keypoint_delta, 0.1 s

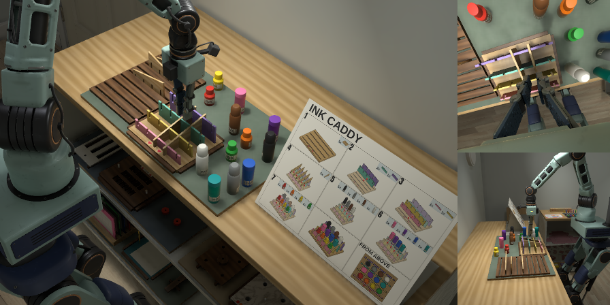R -68 975 1104, 1 100 0, 67 0 -74, 14. Base. Camera 1910, 4 71 70, 100 -5 0

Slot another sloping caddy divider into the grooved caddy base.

R484473531505501504494501496 B500500500
